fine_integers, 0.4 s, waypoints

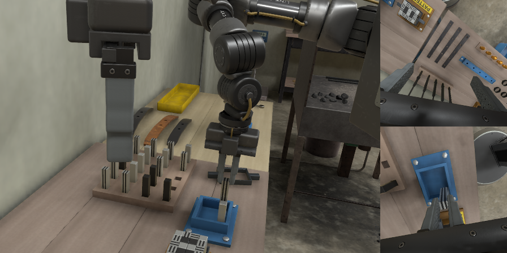R 381 -203 135, 1 0 -100, -93 38 -1, 16. L 613 156 406, 0 0 -100, 0 100 0, 110. Base. Camera 608 494 537, -17 -91 -36, -98 16 8
38109,-20252,13489,-17479,26035,-137,1592,61320,15594,40642,-3,-31407,-4,11000,0,0,0

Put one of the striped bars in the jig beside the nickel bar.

37973,-19933,9192,-17472,26032,-118,1199,61334,15577,40627,-4,-31407,-3,11000,8,0,-2
